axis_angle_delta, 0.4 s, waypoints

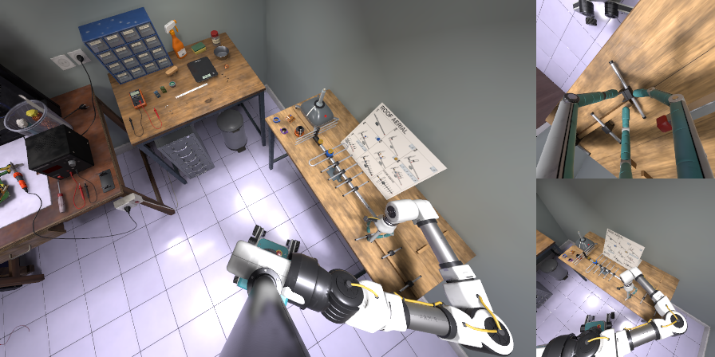R 328 -435 39, -19 -15 -97, 91 -39 -12, 34, tips 0 -23 200, 20 12 200, -20 12 200. Base. Camera 69 10 1034, 34 14 -93, 36 -93 -1

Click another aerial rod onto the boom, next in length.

position: 0.0 0.0 -2.0; rotation: -0.34 -0.41 0.85 0.3; gripper: 3.4; thumb: 0.0 -0.1 0.0; index: 0.0 -0.1 0.0; middle: 0.0 0.0 0.0
base: 0.0 0.0 0.0
